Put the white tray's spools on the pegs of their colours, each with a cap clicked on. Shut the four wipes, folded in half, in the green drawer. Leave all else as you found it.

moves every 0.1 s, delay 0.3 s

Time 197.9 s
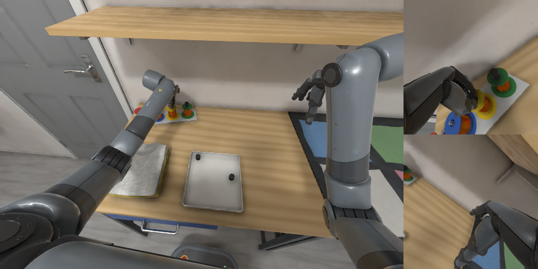C549 R579577345500600500515500599096t517487622i529606623m506607625r482607621e586601270 L457628414500600500492500400015t516469623i525438624m506437625r486457556e434595304 E509549

Lt500507500i501493500m500494500r500502504
L500501500i500495500m500496500r500503506
Lr500502507
Lr500501506
Lr500500504
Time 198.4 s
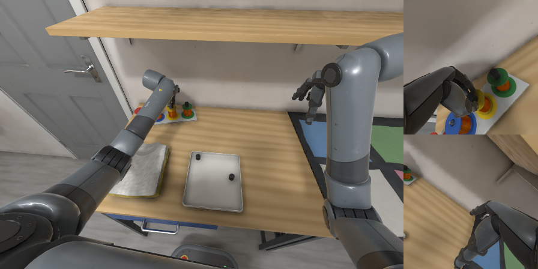C549 R579577345500600500515500599096t517487622i529606623m506607625r482607621e586601270 L457627414500600500492500400023t516473623i525433624m506433625r486457557e434595304 E509549

Lr500500503
hold
hold
L500489500t500502500i500498500m500498500
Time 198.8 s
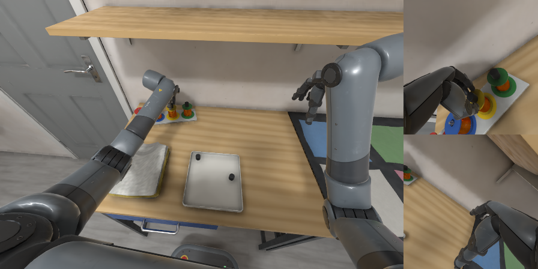C549 R579577345500600500515500599096t517487622i529606623m506607625r482607621e586601270 L457628414500600500492500400030t516476623i526430624m506430625r487460565e434595304 E509549

L501479498t500503500i500497500m500497500
L509477488500501500500m500497500
L518484476
L524493468500502500500
L527500465
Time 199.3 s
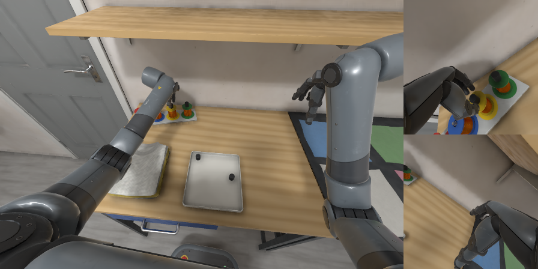C549 R579577345500600500515500599096t517487622i529606623m506607625r482607621e586601270 L457623413500600500492500400033t516478623i526429624m506429625r487460567e434594304 E509549

L528503464499502500500
L528503463499503500500
L528503463
L528503463499502500500
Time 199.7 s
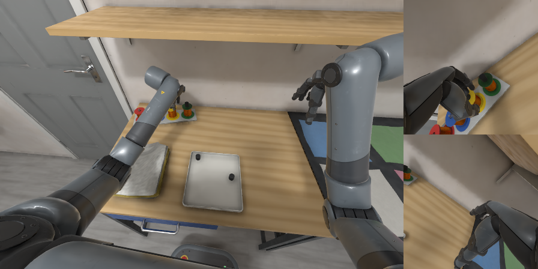C549 R579577345500600500515500599096t517487622i529606623m506607625r482607621e586601270 L465619403500600501490501400036t516479623i526427624m506427625r487460567e433601298 E509549

L529503463499502500500
L529503464499503500500
L528503464
L528503464500502500500
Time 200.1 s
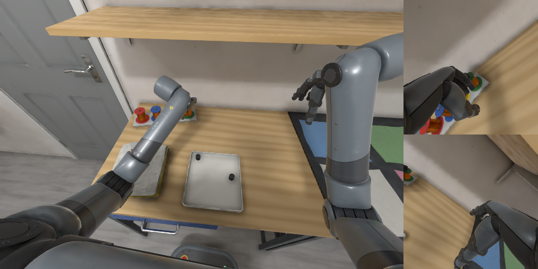C549 R579577345500600500515500599096t517487622i529606623m506607625r482607621e586601270 L478620386500600500487500401036t516479623i526427624m506427625r487460567e435609290 E509549

L528502464500502500500
L528502464499502500500
L528502464499502500500e499504492
L528503464500503500500e493501496
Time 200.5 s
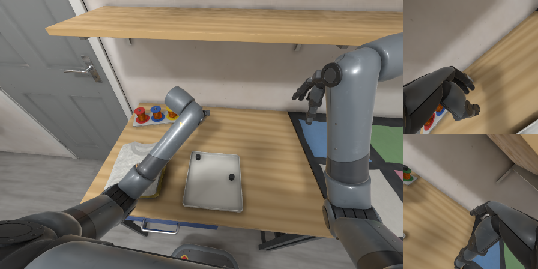C549 R579577345500600500515500599096t517487622i529606623m506607625r482607621e586601270 L491622370500600500483501401036t516479623i526427624m506427625r487460567e438614282 E509549

L527503465e499503495
L527503465499502500500
L528502464499502500500e505502496
L529502464500502500500e501499501
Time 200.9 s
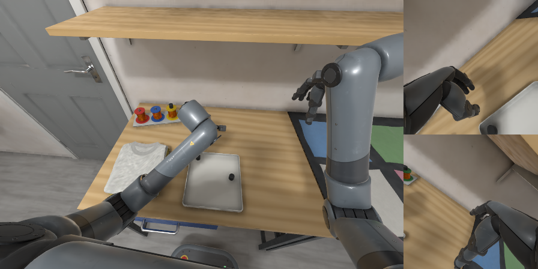C549 R579577345500600500515500599096t517487622i529606623m506607625r482607621e586601270 L503623355500600501480501402036t516479623i526427624m506427625r487460567e438616278 E509549

L528503464500502500500e503499501
L527503465499503500500e503498505
L526508465e504499503
L523514467
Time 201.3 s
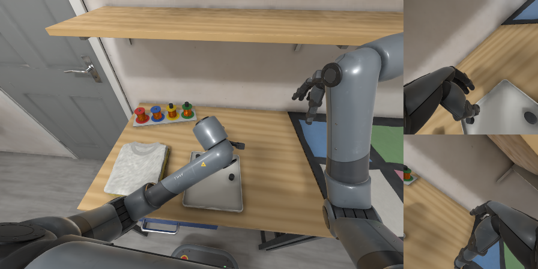C549 R579577345500600500515500599096t517487622i529606623m506607625r482607621e586601270 L515624339500600501477501403036t516479623i526427624m506427625r487460567e439617276 E509549

L518520472
L513524479500501500500
L507524488
L502519496
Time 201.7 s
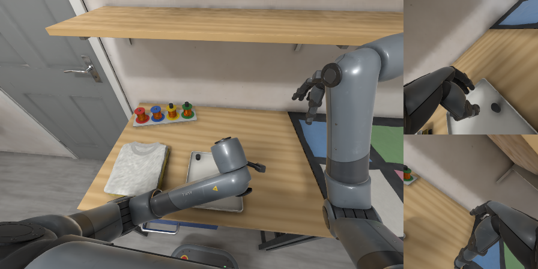C549 R579577345500600500515500599096t517487622i529606623m506607625r482607621e586601270 L526627324500600500475500403036t516479623i526427624m506427625r487460567e442618276 E509549

L500511500
hold
hold
hold
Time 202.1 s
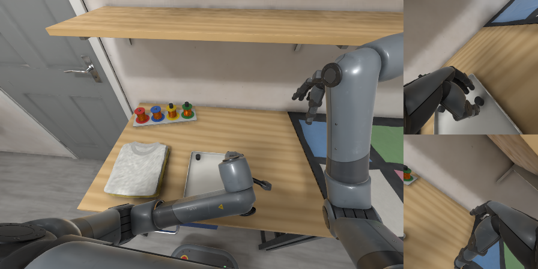C549 R579577345500600500515500599096t517487622i529606623m506607625r482607621e586601270 L529636318500600500474500403036t516479623i526427624m506427625r487460567e441619272 E509549

L500502500
L500505501
L500509502500499500500
L499512502
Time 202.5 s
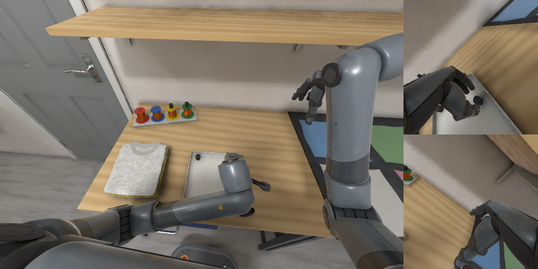C549 R579577345500600500515500599096t517487622i529606623m506607625r482607621e586601270 L529638318500600500474500403036t516479623i526427624m506427625r487460567e441619272 E509549

L500513501
L500512500500500499500
L500509500
L500505500
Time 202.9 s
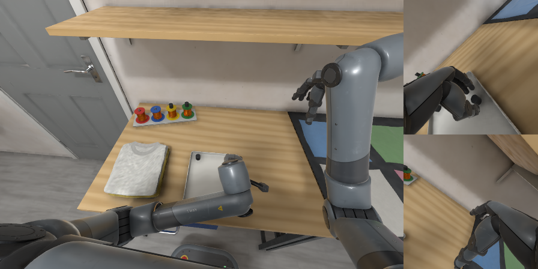C549 R579577345500600500515500599096t517487622i529606623m506607625r482607621e586601270 L529642319500600500475500403036t516479623i526427624m506427625r487460567e440620271 E509549

L500502500
hold
hold
L500500500t501497500i500502500m500503500
